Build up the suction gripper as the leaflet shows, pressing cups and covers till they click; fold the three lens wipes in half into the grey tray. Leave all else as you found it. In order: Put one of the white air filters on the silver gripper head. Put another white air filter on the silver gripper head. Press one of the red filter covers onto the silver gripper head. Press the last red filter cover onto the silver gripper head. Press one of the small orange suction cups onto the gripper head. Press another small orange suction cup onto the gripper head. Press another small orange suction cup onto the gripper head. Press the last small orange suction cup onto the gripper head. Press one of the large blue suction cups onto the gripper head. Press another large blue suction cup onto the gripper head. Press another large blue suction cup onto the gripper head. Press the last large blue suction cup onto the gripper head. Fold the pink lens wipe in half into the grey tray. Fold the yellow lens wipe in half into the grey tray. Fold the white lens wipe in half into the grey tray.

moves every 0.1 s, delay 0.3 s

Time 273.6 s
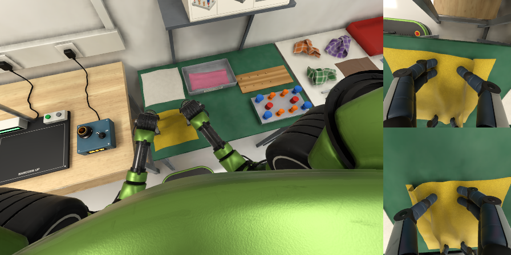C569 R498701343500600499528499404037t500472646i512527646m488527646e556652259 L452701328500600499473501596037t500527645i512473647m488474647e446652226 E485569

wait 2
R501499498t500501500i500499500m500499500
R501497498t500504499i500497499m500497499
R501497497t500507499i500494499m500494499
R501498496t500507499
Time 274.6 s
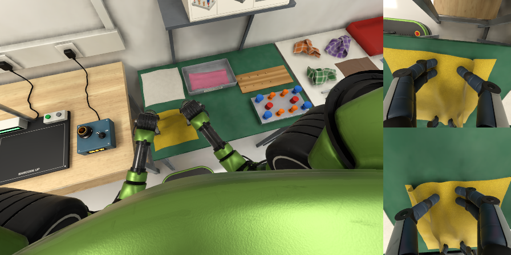C569 R498701342500600499528499404027t500478644i512522646m488522646e556652259 L452702328500600499473501596037t500527645i512473646m488474647e446652226 E485569

Rt500500501 L501501498t500497500i500503500m500503500
R501501498t500501500i500499500m500499500 Lt500493498i500505499m500505499
R501501497t500505499i500496499m500496499 L501501497t500492498i500506499m500506499
R501501496t500507498i500494499m500494499 L501501497t500493498i500506499m500506499
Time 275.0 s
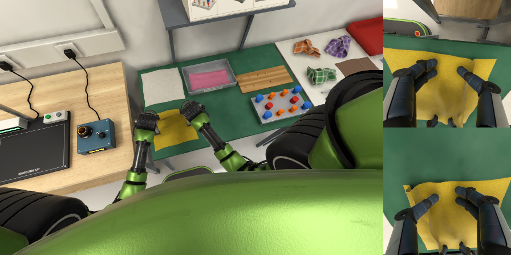C569 R498702342500600499528499404030t500476645i512523646m488523646e557652259 L452702328500600499473501596037t500527645i512473646m488474647e446652226 E485569

R501501496 L501501497t500496499i500506499m500505499
R501501497t500505499i500495499m500496499 L501501497t500497499i500506499m500504499
R501500498t500503499m500496499 L501501497t500497500m500503499
R501500498t500503500i500496500 L501500497i500505500m500503500
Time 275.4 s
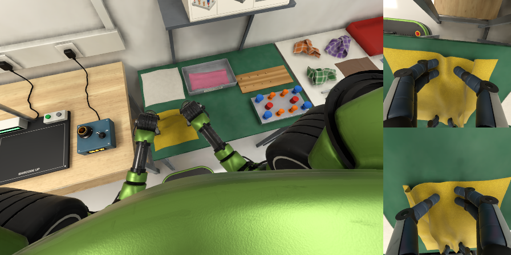C569 R498702342500600499528499404024t500479644i512521646m488520646e557652259 L452702328500600499473501596026t500520644i512476646m488478646e446652226 E485569

R501500497m500497500 L501500497t500498500
Rt500502500i500497500 L501500496t500498500i500505500m500502500
R501500497t500502500i500497500m500498500 Lt500497500i500505499m500503500
Rt500503500i500497500m500498500 L501501497
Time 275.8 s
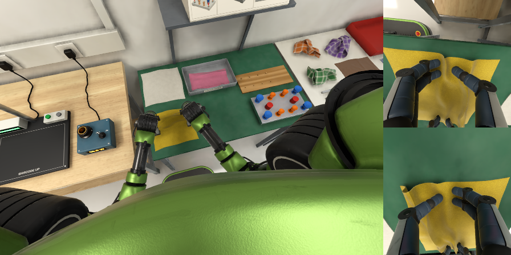C569 R498702341500600499528499404015t500484643i512517645m488516645e558652258 L452702327500600499473501596019t500517643i512480645m488482645e446652225 E485569

Rm500498500 Lt500498500i500504499m500503500
Rt500503500i500497500m500498500 Lt500498500i500504500
Rt500503499i500496499m500497500 L500500499t500498500i500504500m500502500
Lt500498500
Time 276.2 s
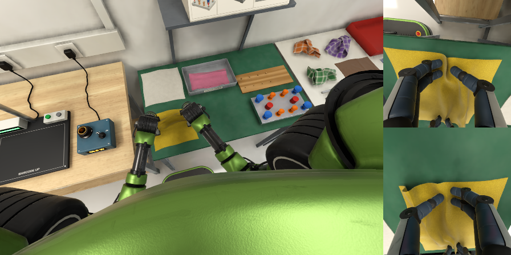C569 R498702340500600499528499404010t500486643i512514645m488513645e558652258 L453702326500600499473501596013t500514643i512483645m488485645e446651224 E485569

Rt500500501i500498500m500499500 Lt500498499i500504499m500502499
R500500499t500498501 Lt500498499i500505499
Ri500501501m500501501 Lt500505502i500500501m500497501
Rt500498501 Li500498502m500496502
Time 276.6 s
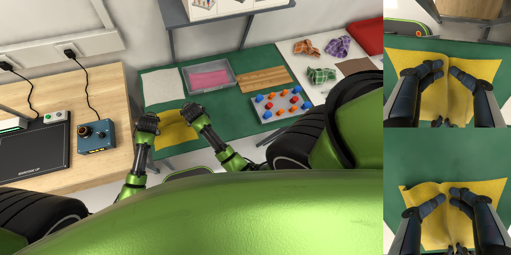C569 R498702340500600499528499404005t500489643i512511645m488511645e558652258 L453702326500600499473501596009t500512643i512485645m488487645e446651224 E485569

Rm500502501 L500501500
Rt500498501i500502501 Li500498502
Lt500502501i500498502
Li500498502
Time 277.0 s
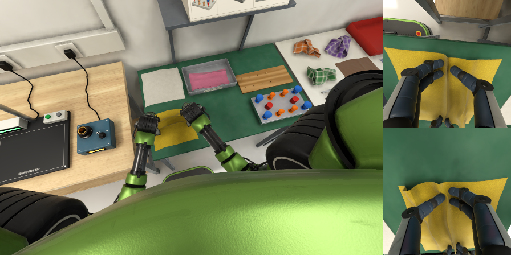C569 R498702340500600499528499404006t500487644i512511645m488511646e558652257 L453702326500600499473501596012t500515644i512486646m488486646e446651224 E485569

Lt500502501i500497501
Li500497501
hold
Rt500502500i500499500m500499500 Lt500496500i500504500m500504500
R501501498t500507497i500495498m500495498 L500502498
Rt500512495i500491497m500490497 L501502497t500495500m500504500
R501500497t500512494i500490496m500490496 L501502496t500495500i500499500m500505500
Rt500509496m500492497 L501502496t500495500i500499500m500505500
R500499498 Lt500495500m500505500
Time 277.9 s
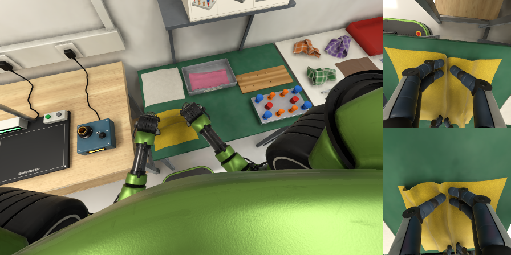C569 R498702340500600499528499404004t500489644i512510645m488510645e558652257 L453702326500600499473501596010t500514645i512486647m488487646e446651224 E485569

Rm500493497 Lt500495500m500505500
Lt500494500m500506500
R501500499 L500503498t500494500m500501500
Lm500502499
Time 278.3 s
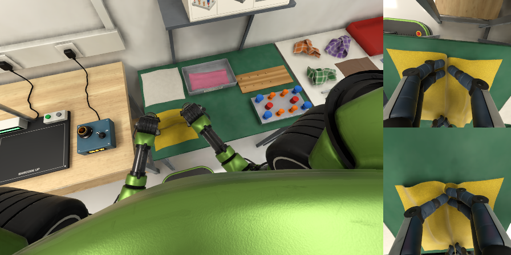C569 R499702339500600499528499404000t500494642i512506644m488507644e559652257 L453702325500600499473501596003t500509646i512487646m488490647e446651223 E485569

Lt500492496i500505499m500507497
Lt500487493i500511497m500513495
Lt500483490i500514495m500516493
hold
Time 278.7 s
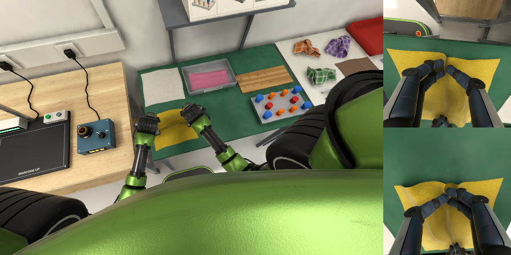C569 R499702339500600499528499404000t500494642i512506644m488507644e559652257 L453701325500600500473500596001t500506647i512486647m488490647e446651223 E485569

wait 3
R500500500
hold
hold
L500502498
R500498500 L500501498
R500497500 L500500499
R500495499 L500498499
R500494499 L500496499
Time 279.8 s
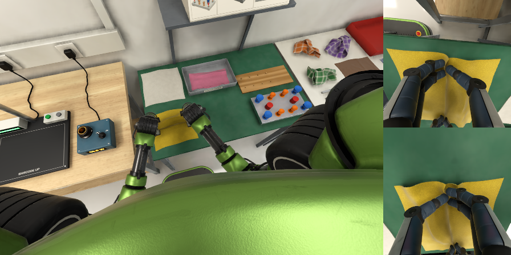C569 R499702339500600499528499404000t500494642i512506644m488507644e559652257 L453702325500600499473501596000t500506646i512488646m488492647e446651223 E485569

R500493499 L500493499
R500491499 L500491499
R500490499 L500490499
R500490499 L500490499
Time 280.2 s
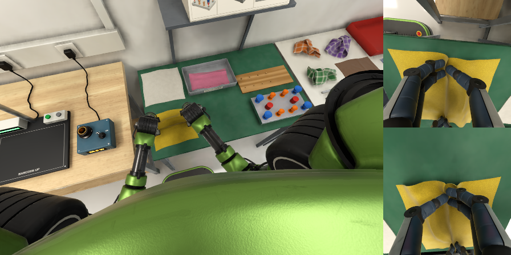C569 R499701339500600499528499404000t500494642i512506644m488507644e559652257 L453701324500600499473501596000t500506646i512488646m488492647e446651223 E485569

R501489499 L500489499
R501489499 L500489499
R501491499 L500491499
hold
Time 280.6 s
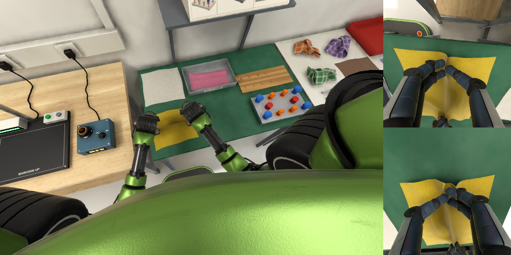C569 R499698339500600499528499404000t500494642i512506644m488507644e559652257 L453698324500600499473501596000t500506646i512488646m488492647e446651223 E485569

hold
hold
hold
hold
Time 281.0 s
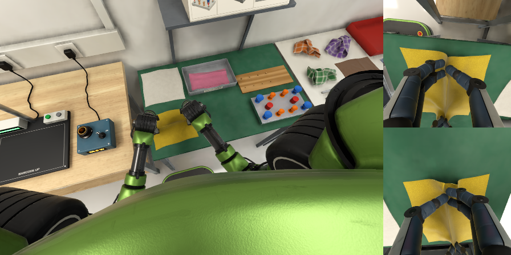C569 R499695339500600499528499404000t500494642i512506644m488507644e558652257 L453695324500600499473501596000t500506646i512488646m488492647e446651223 E485569

hold
hold
L501499499
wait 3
R500498500 L500498499
R500496500 L500496499
R500492500 L500492500
R500489499 L499489500
R500486499 L499486500
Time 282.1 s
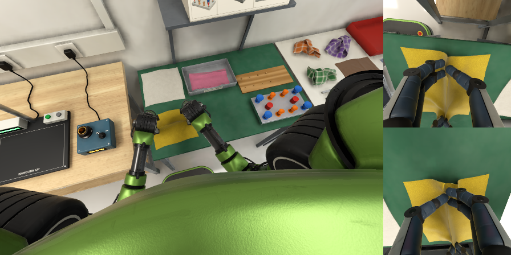C569 R499695339500600499528499404000t500494642i512506644m488507644e558652257 L453695324500600499473501596000t500506646i512488646m488492647e446651223 E485569

R500484499 L499484500
R500483500 L500483500
R500483500 L500483500
R500483500 L500483500
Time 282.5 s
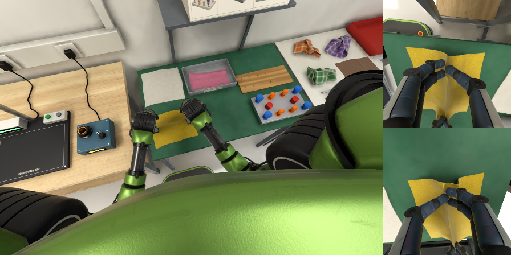C569 R499692339500600499528499404000t500494642i512506644m488507644e558652258 L453691325500600499473501596000t500506646i512488646m488492647e446651224 E485569

R501483500 L500483500
R501483500 L500483500
R501483500 L500482500
R500483500 L499483501
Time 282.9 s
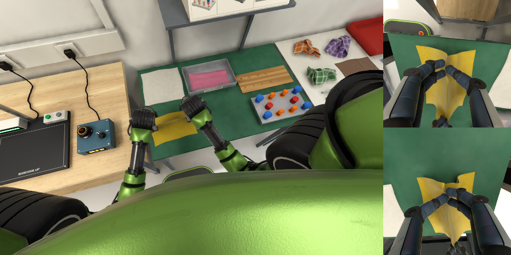C569 R499686339500600499528499404000t500494642i512506644m488507644e557652259 L453686325500600499473501596000t500506646i512488646m488492647e446652225 E485569

R500484501 L499483502
R499484503 L498484504
R499484504 L498484505
R499484505 L498484506
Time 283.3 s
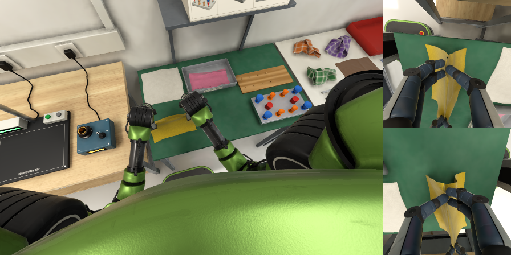C569 R499680339500600499528499404000t500494642i512506644m488507644e556652260 L453680325500600499473501596000t500506646i512488646m488492647e446652227 E485569

R499484505 L498485507
R499485505 L498486506
R499487504 L498487506
R499490503 L499490504
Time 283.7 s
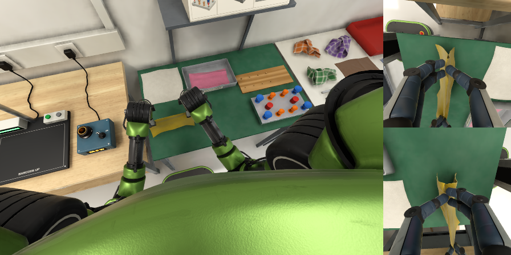C569 R498675341500600499528499404000t500494642i512506644m488507644e554652262 L452675327500600499473501596000t500506646i512488646m488492647e447652231 E485569

R500492502 L499493503
hold
hold
L500499499
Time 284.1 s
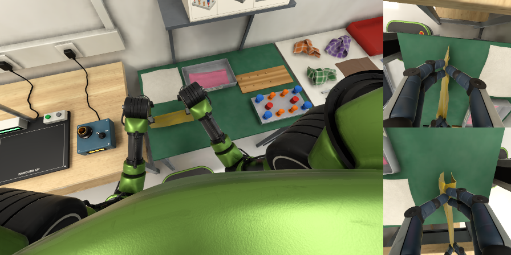C569 R498671343500600499528499404000t500494642i512506644m488507644e552652265 L451671329500600499473501596000t500506646i512488646m488492647e447652235 E485569

hold
hold
hold
hold
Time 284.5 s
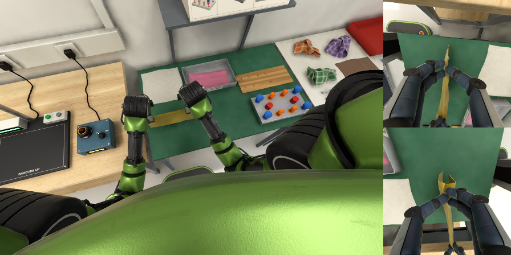C569 R498670343500600499528499404000t500494642i512506644m488507644e551652266 L451671330500600499473501596000t500506646i512488646m488491647e448652236 E485569

hold
hold
L500499499
hold
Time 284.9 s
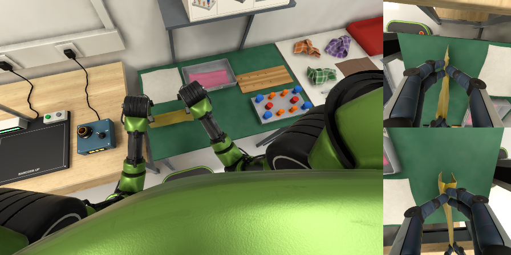C569 R498671343500600499528499404000t500494642i512506644m488507644e551652266 L451671330500600499473501596000t500506646i512488646m488491647e448652236 E485569

hold
hold
hold
hold
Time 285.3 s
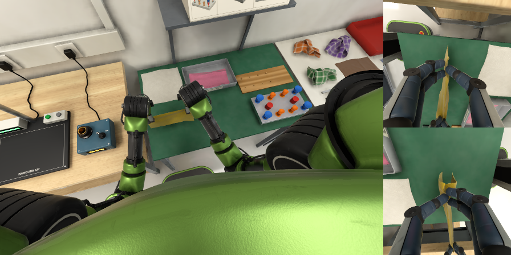C569 R498671343500600499528499404000t500494642i512506644m488507644e551652266 L451670330500600499473501596000t500506646i512488646m488491647e448652236 E485569

B500499500
B500492500
B500481500
B500469500
B500458500
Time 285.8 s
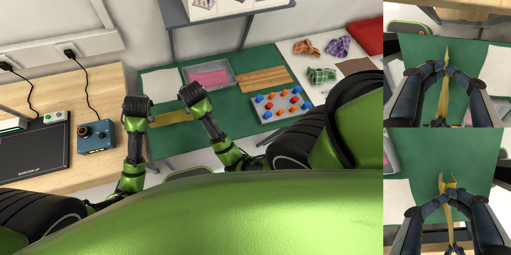C569 R498671343500600499528499404000t500494642i512506644m488507644e551652266 L451670330500600499473501596000t500506646i512488646m488491647e448652236 E485569

B499449500
B499442501
B500438501
B500435500
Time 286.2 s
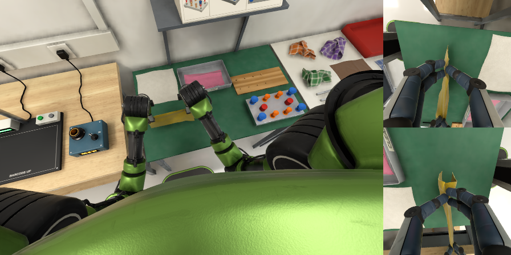C569 R503671344501600499526499403000t500494642i512506644m488507644e556652266 L456671332501600499475501597000t500506646i512488646m488491647e451652238 E485569

B499435500
B499437500
B500442500
B500448500
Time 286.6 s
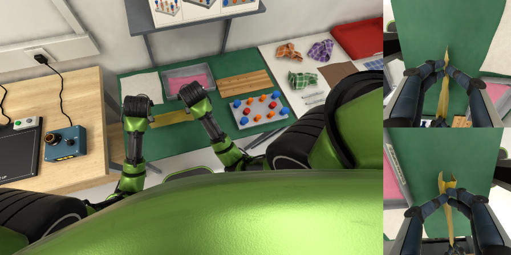C570 R499674339500600499525499403000t500494642i512506644m488507644e553656262 L452674327500600499476501597000t500506646i512488646m488491647e449656235 E485569

B500457501
R497499499 B500468501
B500479500
B500490500
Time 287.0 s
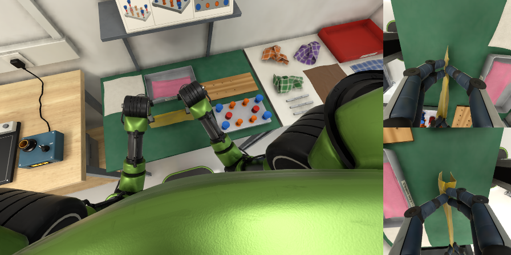C569 R503674342500600499527499404000t500494642i512506644m488507644e554655264 L456674329500600499474501597000t500506646i512488646m488491647e450655235 E485569

hold
hold
hold
hold
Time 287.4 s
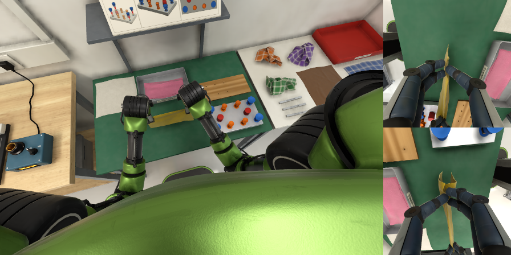C569 R495672343500600499527499404000t500494642i512506644m488507644e548653266 L449672330500600499473501596000t500506646i512488646m488491647e444653236 E485569

hold
hold
hold
hold
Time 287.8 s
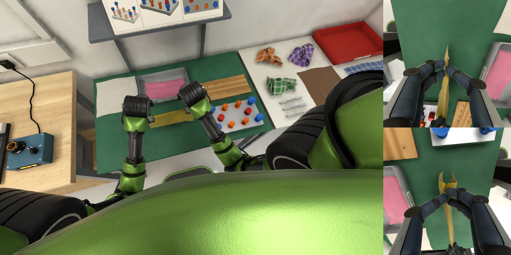C569 R496673340500600499526499404000t500494642i512506644m488507644e549654263 L450673328500600499474501597000t500506646i512488646m488491647e445654234 E485569

hold
R500499500 L500500500
R500500503 L500500502
R499500506 L499500506
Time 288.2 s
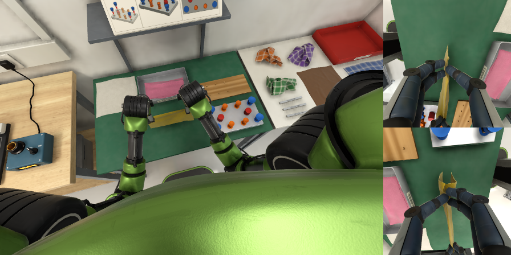C569 R496672343500600499527499404000t500494642i512506644m488507644e549653266 L450672330500600499473501596000t500506646i512488646m488491647e445653236 E485569

R498500510 L498500510
R497500515 L497500515
R497500519 L496500519
R496501522 L495501522
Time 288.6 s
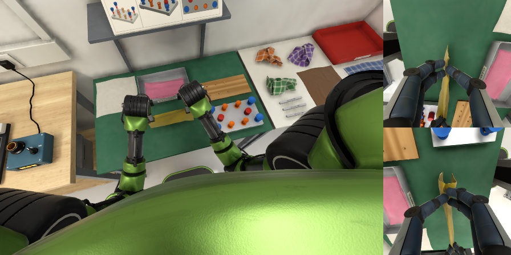C569 R496672344500600499527499404000t500494642i512506644m488507644e549653267 L450672331500600499473501596000t500506646i512488646m488491647e446653237 E485569

R495501525 L495501525
R495501526 L495501526
R495501527 L494501527
R495501527500501500500 L494501527
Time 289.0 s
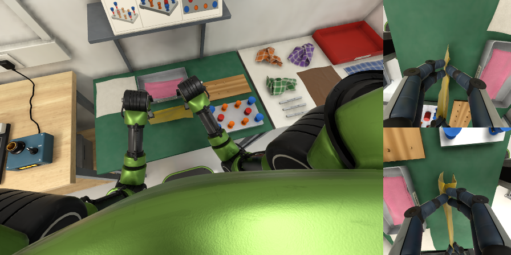C569 R495672350500600499527499404000t500494642i512506644m488507644e546653271 L448672337500600499474501596000t500506646i512488646m488491647e446653243 E485569

R495501527 L494501527
R495501528 L495500528
R495501527 L494501527
R495503527 L494502527
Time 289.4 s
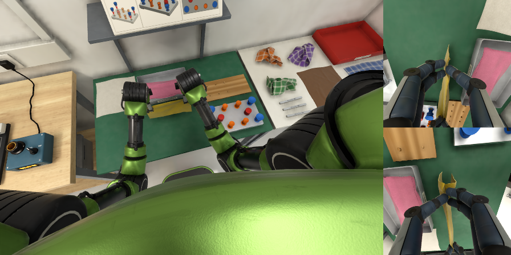C569 R493673358500600498527498404000t500494642i512506644m488507644e542652277 L447673345500600499473501596000t500505645i512488646m488491647e446652251 E485569

R495504526 L494504526
R495507526 L494507526
R495509525 L494509525
R494511525 L493510525
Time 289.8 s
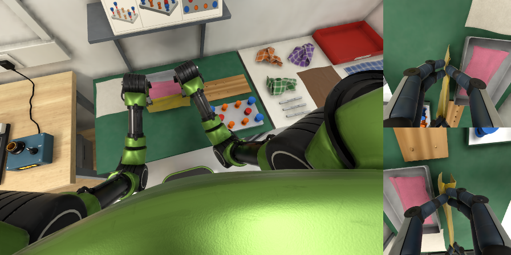C569 R491674367501600498526498404000t500494642i512506644m488507644e538650284 L445673354500600499474501596000t500505645i512488646m488491647e446650259 E485569

R494512524 L493511524
R494512524 L493512524
R494512524 L494512524
R495513523 L494514523
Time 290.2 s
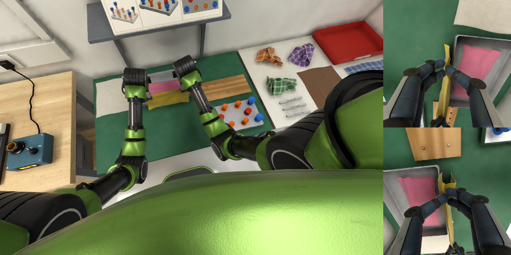C569 R489677377500600498526498404000t500494642i512506644m488507644e535647290 L442676364500600498473502596000t500505645i512488646m488491647e446647266 E485569

R495514522 L494514522
R495516522 L494516521
R494516522 L494516521
R495516521 L494516521
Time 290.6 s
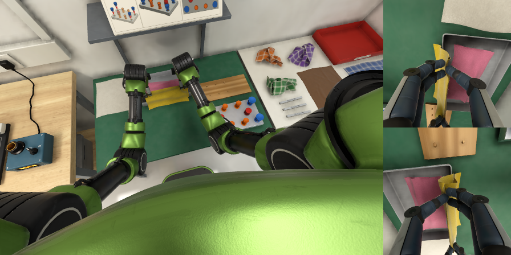C569 R487681385501600498526498404000t500494642i512506644m488507644e532645296 L440681373500600498473502596000t500505645i512488646m488491647e445645272 E485569

R495516521 L494516522
R495515522 L494516522
R494515522 L494515522
R494514523 L494514523
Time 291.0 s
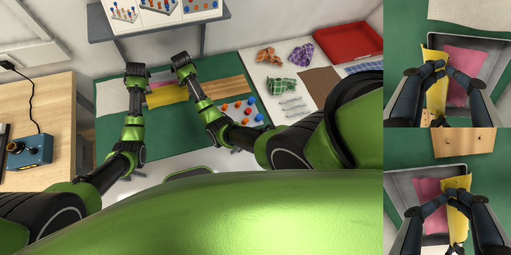C569 R485686392501600498526498404000t500494642i512506644m488507644e530642302 L438686379500600498474502596000t500505645i512488646m488491647e444642278 E485569

R494514523 L493514523
R495513523 L493514523
R494512523 L493513523
R495511522 L494511522
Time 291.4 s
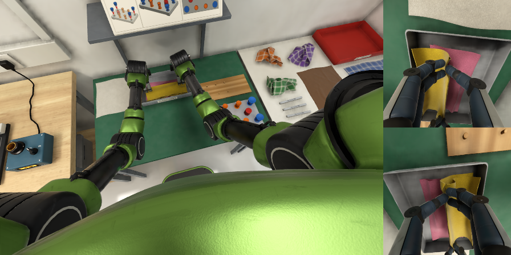C569 R483692399501600498526498404000t500494642i512506644m488507644e527638308 L436691387500600498474502596000t500505645i512488646m488491647e444637285 E485569

R495509520 L495509520
R496507517 L495507516
R497505513 L496505513
R498504509 L497503509
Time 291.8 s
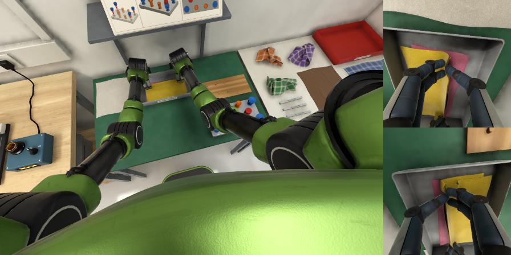C569 R475697407501600498525498403000t500494642i512506644m488507644e517632313 L428697395500600498475502597000t500505645i512488646m488491647e435631292 E485569

R499502505 L499502505
L499501502
hold
hold
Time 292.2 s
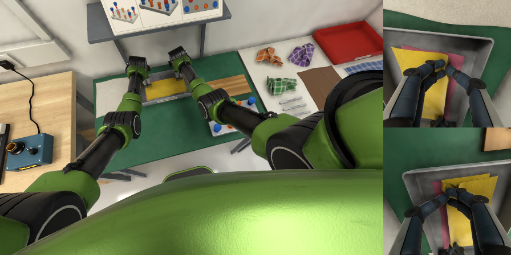C569 R473700411500600498525498403000t500494642i512506644m488507644e515626319 L427700399500600498475502597000t500505645i512488646m488491647e435625298 E485569

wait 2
Rt500507497i500494498 Lt500484492
R501499500t500502499i500499499m500498499 L500499499t500492495i500507497m500508496
Rt500492502i500507501m500507501 L500499500t500506499i500499499m500497499
R500499501t500486503i500512502m500512502 Lt500514500i500493500m500490499
Rt500486504i500512503m500512502 L500498500t500515501i500492501m500489500
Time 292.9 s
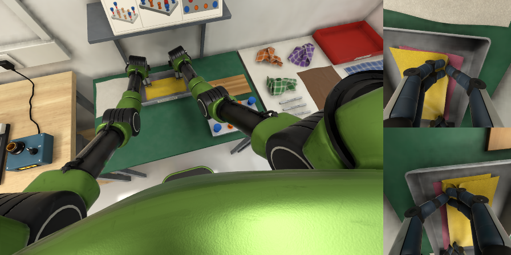C569 R473700413500600498525498403000t500494642i512506644m488507644e514625320 L426700401500600499475501597000t500505645i512488646m488491647e434624300 E485569

R500499500i500508502
R500499499t500497501m500503501 L500498499t500504500m500496500
Li500499500m500499500
hold
